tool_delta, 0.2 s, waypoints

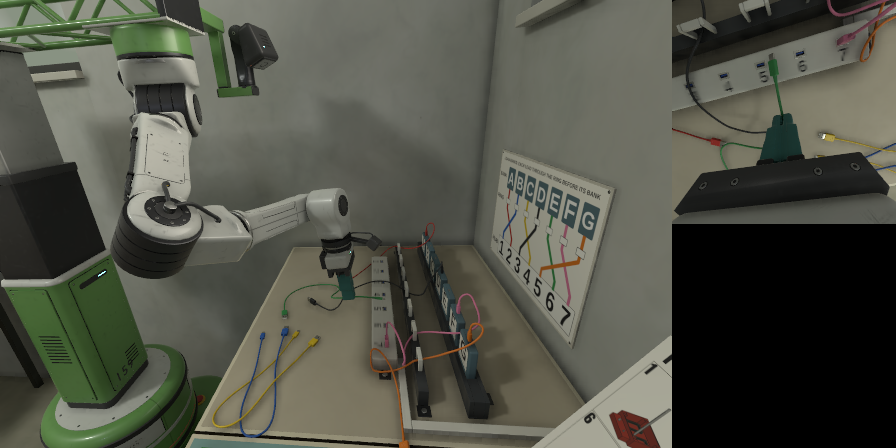R 3 427 637, 14 99 -3, -18 0 -98, 2. Base. Camera 514, -2 36 93, 100 6 0

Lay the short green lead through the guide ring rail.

R519500523502501494498 B500500500
